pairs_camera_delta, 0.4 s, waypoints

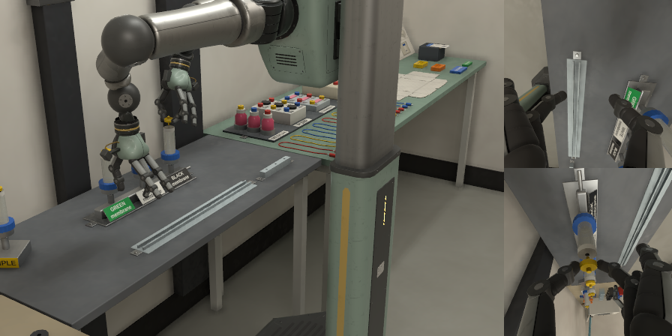R -249 -152 1962, -20 98 -2, 84 16 -52, 23, tips 0 -20 145, 23 79 145, 0 20 147, -23 78 144. L -296 51 1629, 3 93 36, -84 -17 52, 65, tips 0 42 145, 23 -103 129, 0 -41 147, -23 -103 129. Base. Camera 806, -1 -93 -38

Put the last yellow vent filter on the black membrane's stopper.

R: position x=+0 y=+5 z=+2 rotation rx=+0.0 ry=+0.0 rz=+0.1 grip=-15 thumb thumb_x=+0 thumb_y=+9 thumb_z=-3 index index_x=+0 index_y=+0 index_z=+0 middle middle_x=+0 middle_y=-12 middle_z=-5 ring ring_x=+0 ring_y=+1 ring_z=+0 | L: position x=+0 y=+0 z=+0 rotation rx=-0.1 ry=+0.0 rz=+0.1 grip=+1 thumb thumb_x=+0 thumb_y=+1 thumb_z=-1 index index_x=+0 index_y=+0 index_z=+0 middle middle_x=+0 middle_y=+0 middle_z=+0 ring ring_x=+0 ring_y=+0 ring_z=+0 | base forward=+0 left=+0 turn_left=+0.0
